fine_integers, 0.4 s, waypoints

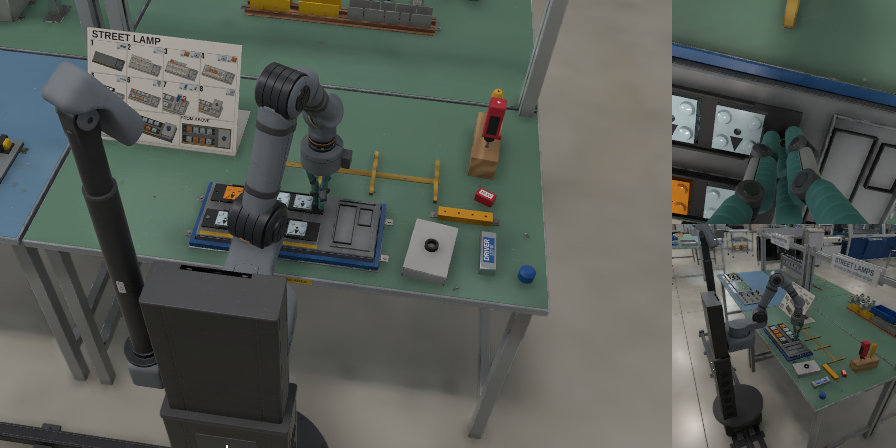R 469 -100 66, -1 0 -100, 82 -57 -1, 8. Base. Camera -784 -263 1453, 65 6 -76, 14 -99 3
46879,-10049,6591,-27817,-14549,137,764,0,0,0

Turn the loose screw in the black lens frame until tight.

46894,-9948,6621,-31377,-1381,65,1783,0,-36,0
